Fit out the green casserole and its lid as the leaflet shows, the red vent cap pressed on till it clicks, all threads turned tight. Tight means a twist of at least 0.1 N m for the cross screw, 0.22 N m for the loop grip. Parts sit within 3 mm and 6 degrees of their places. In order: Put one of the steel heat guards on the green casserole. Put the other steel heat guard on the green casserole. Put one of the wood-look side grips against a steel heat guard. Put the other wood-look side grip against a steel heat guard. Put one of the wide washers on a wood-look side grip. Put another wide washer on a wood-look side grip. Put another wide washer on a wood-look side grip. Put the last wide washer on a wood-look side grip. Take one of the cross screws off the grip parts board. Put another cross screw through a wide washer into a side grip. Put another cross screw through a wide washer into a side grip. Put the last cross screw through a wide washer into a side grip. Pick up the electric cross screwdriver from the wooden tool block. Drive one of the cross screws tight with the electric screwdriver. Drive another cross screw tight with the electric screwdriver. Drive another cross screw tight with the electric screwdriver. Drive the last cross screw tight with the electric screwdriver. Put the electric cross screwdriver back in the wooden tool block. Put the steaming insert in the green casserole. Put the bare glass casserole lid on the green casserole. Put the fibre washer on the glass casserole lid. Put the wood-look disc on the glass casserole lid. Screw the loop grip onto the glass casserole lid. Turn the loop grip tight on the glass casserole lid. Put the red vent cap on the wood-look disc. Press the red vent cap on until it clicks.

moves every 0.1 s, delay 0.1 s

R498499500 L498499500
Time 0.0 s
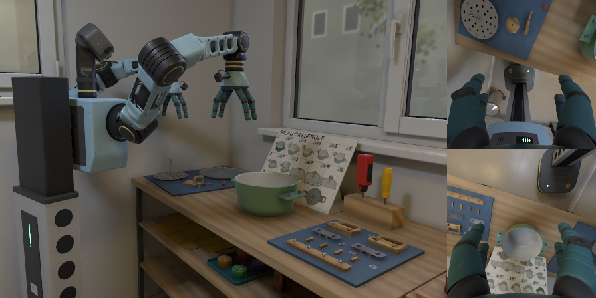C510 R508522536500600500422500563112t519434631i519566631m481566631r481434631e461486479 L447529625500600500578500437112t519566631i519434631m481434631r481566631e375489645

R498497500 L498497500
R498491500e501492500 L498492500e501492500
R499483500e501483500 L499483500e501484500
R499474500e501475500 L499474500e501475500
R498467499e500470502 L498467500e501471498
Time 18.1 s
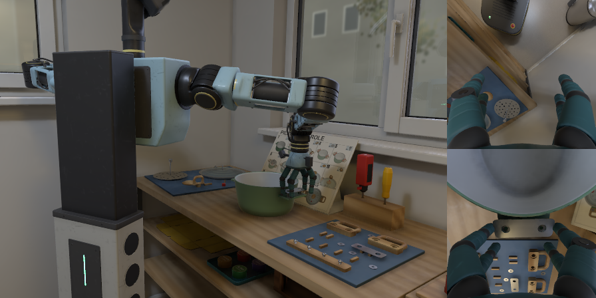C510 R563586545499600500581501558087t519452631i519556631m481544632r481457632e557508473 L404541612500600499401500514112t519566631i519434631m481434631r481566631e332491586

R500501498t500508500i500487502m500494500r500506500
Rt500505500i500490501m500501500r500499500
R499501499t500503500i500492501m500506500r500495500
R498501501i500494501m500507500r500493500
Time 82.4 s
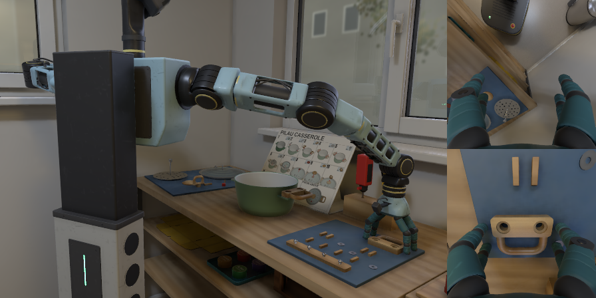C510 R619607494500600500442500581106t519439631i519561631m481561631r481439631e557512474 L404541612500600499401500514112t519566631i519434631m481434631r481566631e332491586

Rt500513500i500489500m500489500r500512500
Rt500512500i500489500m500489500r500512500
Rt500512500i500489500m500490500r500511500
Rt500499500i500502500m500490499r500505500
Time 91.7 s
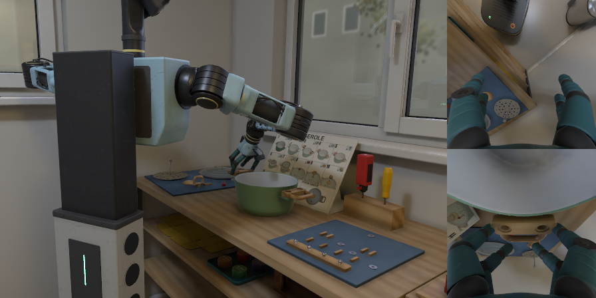C510 R519581610472588539418500442086t518452630i519554630m481524630r481479629e552526515 L403541612500600499401500514112t519566631i519434631m481434631r481566631e332491586

Rt500510501i499483502m500513502r500487503
R500502499t500508501i499486502m500513502r500487502
Rt500507501i499488502m500511501r500490501
R500502499i499489501m500508500r500492500
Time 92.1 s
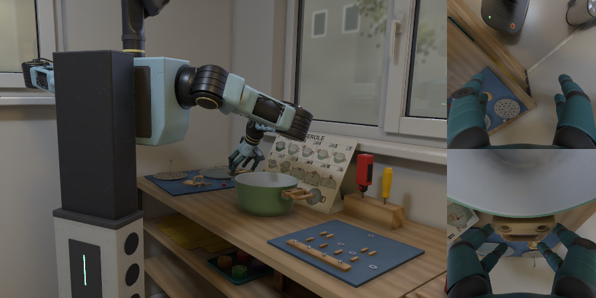C510 R519581610472588539419500442087t518451631i519555630m481538632r481465631e551526515 L403541612500600499401500514112t519566631i519434631m481434631r481566631e332491586

R500502499t500510500i499484501m500501499r500499499
R500504499t500514500i499476501m500491499r500508499
R500499499t500520499i499467499m500481498r500518497
Rt500521499i499466499m500482498r500518497
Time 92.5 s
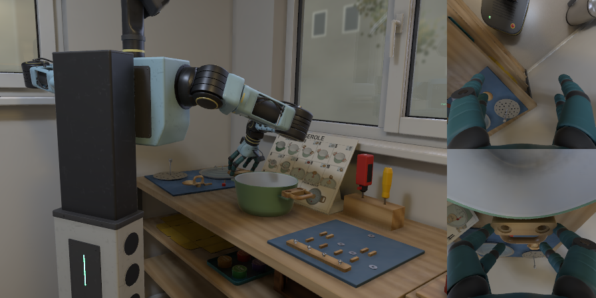C510 R519582610472588538419499442086t518452630i519554630m481534631r481469630e551526515 L403541612500600499401500514112t519566631i519434631m481434631r481566631e332491586

Ri499466499
Ri499467499r500505499
Ri499467499m500498500
Ri499467499r500500501
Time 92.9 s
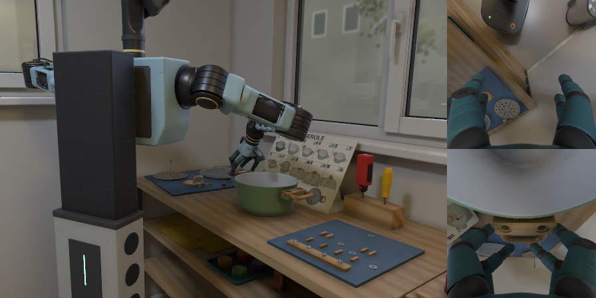C510 R519582610472588539418500442086t518452630i519554630m481522630r481480628e551526515 L403541612500600499401500514112t519566631i519434631m481434631r481566631e332491586

Rt500514500i499476501m500509501r500491502
R499500499t500511501i499481502m500514502r500487503
Rt500509500i499484501m500516501r500485502
Rt500508500i499486501m500513501r500488501
Rt500507500i499488501m500510500r500491500
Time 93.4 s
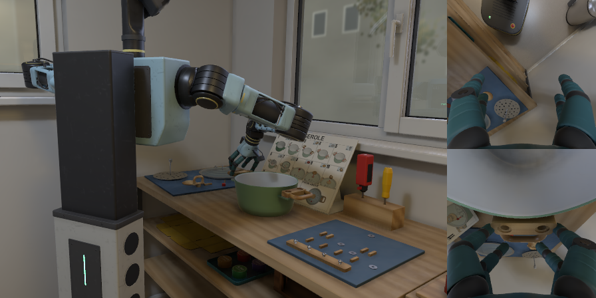C510 R519582610472588539418500442087t518451630i519554630m481536631r481467631e551526515 L403541612500600499401500514112t519566631i519434631m481434631r481566631e332491586

R499500498i499488501m500506500
R500500498t500511501i499483502m500499500r500501500
Rt500515500i499476501m500490499r500509499
R501500499t500521499i499468499m500481498r500518497
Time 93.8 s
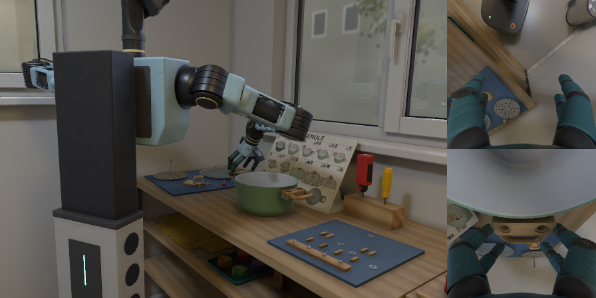C510 R519582610472588539418500442087t518451630i519554630m481538631r481465631e551526514 L403541612500600499401500514112t519566631i519434631m481434631r481566631e332491586

Rt500521499i499467499
R501500500t500518500i499472500m500493499r500507499
Rt500513500i499479501m500506501r500494501
Rt500511501i499483502m500512502r500488503
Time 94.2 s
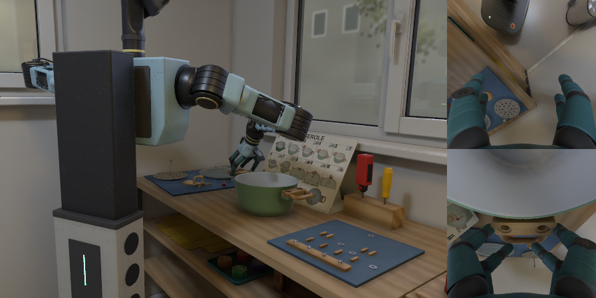C510 R519582610472588539419499442086t518452630i519554630m481526630r481477629e551526515 L403541612500600499401500514112t519566631i519434631m481434631r481566631e332491586

R500500501t500509501i499485502m500514502r500487503
R499499500t500507501i499487502m500511501r500489502
Ri499488501m500509500r500492500
R498500499i499487502m500504500r500496500
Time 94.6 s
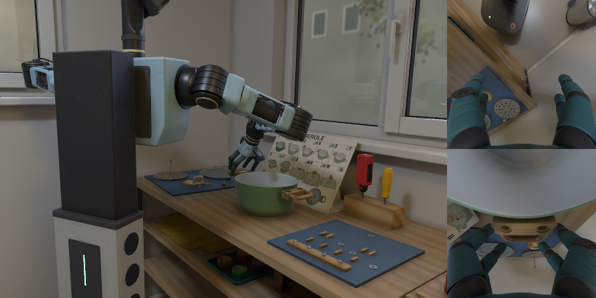C510 R519582611472588538418499442087t518452631i519555630m481539632r481464632e551526515 L403541612500600499401500514112t519566631i519434631m481434631r481566631e332491586

R499500499t500511500i499480501m500496499r500504499
Rt500517500i499471500m500486499r500514498
Rt500521499i499465499m500480498r500520497
Ri499468499m500485498r500515497
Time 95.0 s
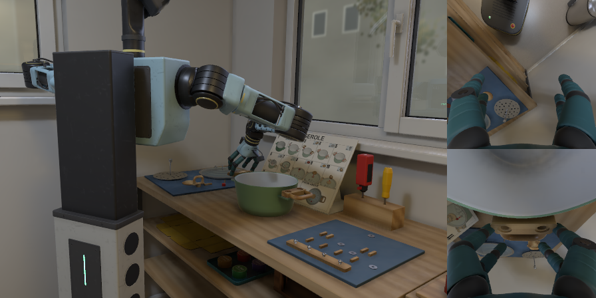C510 R518582611472588539418500442086t518452631i519554630m481531631r481472630e551527515 L403541612500600499401500514112t519566631i519434631m481434631r481566631e332491586

Rt500517500i499474501m500497500r500503500
Rt500512500i499481501m500510501r500490501
Rt500509500i499484501m500515501r500485502
R500500499t500508501i499487502m500514501r500486502
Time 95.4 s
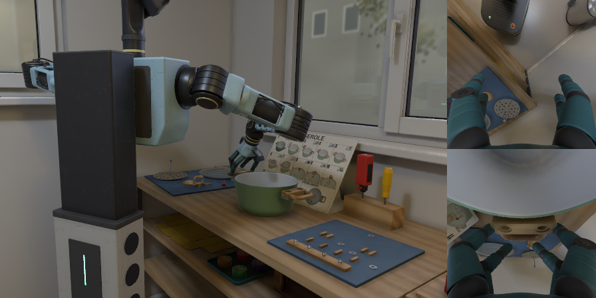C510 R519582611472588539418500442087t518452630i519554630m481532631r481472630e551527515 L403541612500600499401500514112t519566631i519434631m481434631r481566631e332491586

R500501499t500507500i499488501m500511500r500489501
R500502499i499488501
R500502499t500510501i499483502m500499500r500501500
R500503499t500515500i499475501m500489500r500510499
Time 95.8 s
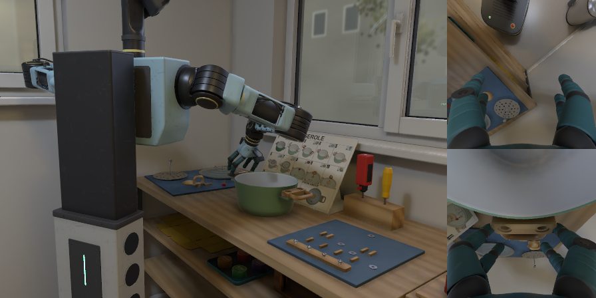C510 R519582611472588539418500442087t518451630i519555630m481541631r481462631e551527515 L403541612500600499401500514112t519566631i519434631m481434631r481566631e332491586

R500503498t500521499i499466499m500480498r500520497
R500503498i499466499m500482498
R499504499t500518500i499471500m500492499r500508499
R499504499t500513500i499477501m500506501r500495501
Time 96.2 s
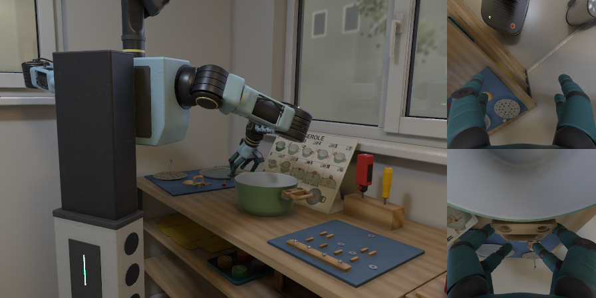C510 R519584611472588539418500442086t518452630i519554630m481523630r481479629e551527515 L403541612500600499401500514112t519566631i519434631m481434631r481566631e332491586

Rt500511500i499482501m500513501r500488502
Rt500509501i499485502m500514502r500486502
R500500499500499501500t500508501i499487502m500512501r500488501
Rt500507501i499489501m500509500r500491500
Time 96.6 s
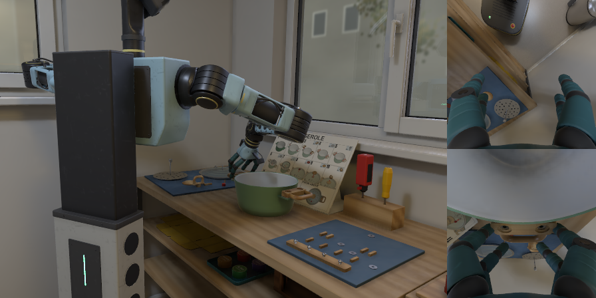C510 R519584611472588539418500442087t519451630i519555630m481537632r481466631e551527515 L403541612500600499401500514112t519566631i519434631m481434631r481566631e332491586

R500499499500500500500t500507501i499489501r500494500
Rt500510501i499482501m500498500r500502500
Ri499482501r500503500
Ri499483501m500496500
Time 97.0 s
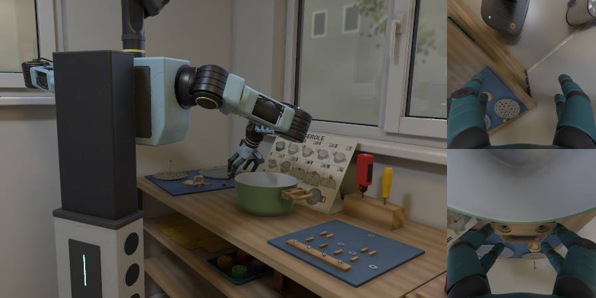C510 R519584611472588539418500442087t519451631i519554630m481539632r481464631e551527515 L403541612500600499401500514112t519566631i519434631m481434631r481566631e332491586

Ri499484502
Ri499484502
R499500500t500508500i499489501
R499500500500499501500t500502500i500497500
Rt500498500i500501500m500502500r500498500
Rt500496500i500503500m500504500r500496500
